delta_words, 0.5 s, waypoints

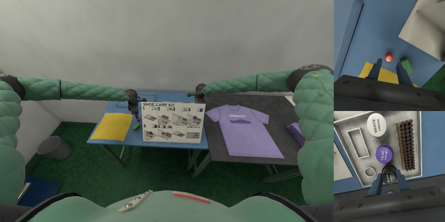R 262 730 677, 0 100 0, 4 0 100, 36. L -240 698 568, 0 100 -1, 21 -1 -98, 40. Base. Head 0 48. Camera 774, 0 75 66, 100 0 0

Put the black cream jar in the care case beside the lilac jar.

R down 11 near 1 close 36 L right 0 B500500500
